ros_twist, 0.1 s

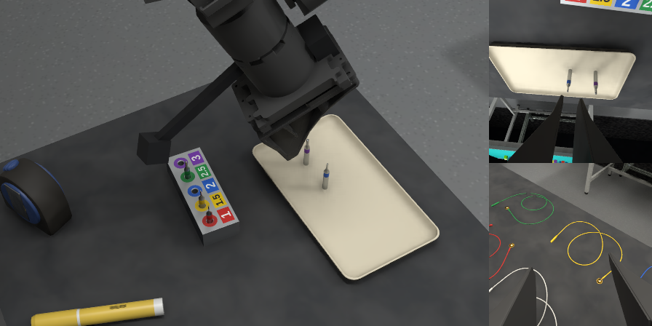R 369 -317 910, 72 52 -47, 67 -70 25, 75. L 398 237 891, 46 -9 -88, 19 98 0, 16. Camera 142 -170 1431, 30 57 -76, 88 -48 -2

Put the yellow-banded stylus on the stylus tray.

right_twist: {linear: {x: 0.000, y: 0.000, z: 0.000}, angular: {x: 0.00, y: 0.00, z: 0.00}}
right_gripper: {position: 0.075}
left_twist: {linear: {x: -0.222, y: 0.057, z: -0.012}, angular: {x: -0.01, y: 0.03, z: 0.03}}
left_gripper: {position: 0.016}
